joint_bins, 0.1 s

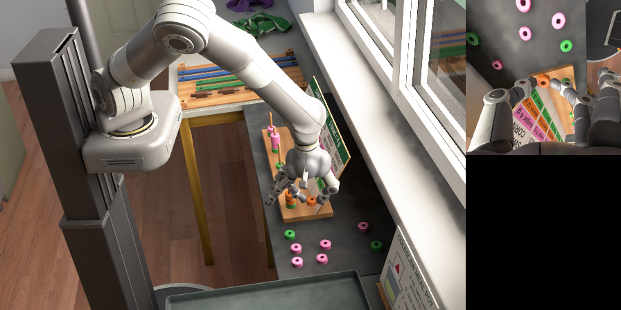R joints 46 48 45 121 -61 36 -144, 512 -22 104, 3 13 -99, -98 19 -1, 24, tips 0 -24 176, 30 107 170, 0 22 178, -30 106 170. Torso joints 878. Camera 531 -1227 1083, -14 81 -56, 99 10 -11

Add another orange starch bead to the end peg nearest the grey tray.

127 116 131 138 134 122 148 14 128 129 128 128 126 129 128 127 128 128 127 129 128
